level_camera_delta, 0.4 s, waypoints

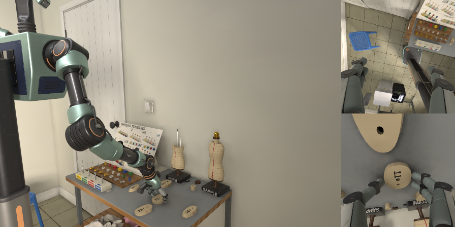R -64 570 1002, 24 90 36, -72 -9 69, 57, tips 0 -38 146, 12 37 147, -12 36 147. L -739 44 1364, 0 100 0, 87 0 -50, 126, tips 0 75 145, 12 -74 147, -12 -74 147. Base. Camera 591, 0 16 99, 100 2 0

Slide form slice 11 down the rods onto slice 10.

R500502500500500500478t500512498i500491499m500491499 L500500500 B500500500
